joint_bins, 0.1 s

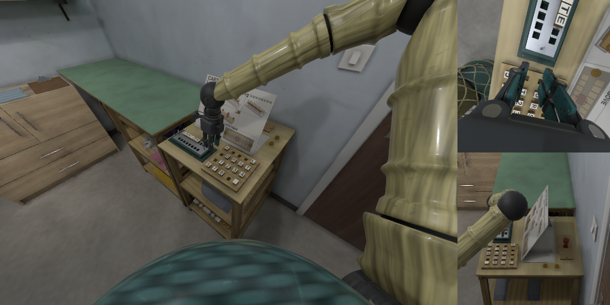R joints 131 21 51 115 -63 -51 26, 644 28 106, 10 10 -99, 74 -67 0, 29. Torso joints 513. Head -5 46. Camera 130 -6 564, 70 -6 -71, -8 -100 0

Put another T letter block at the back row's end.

134 134 122 141 112 145 141 67 128 128 128
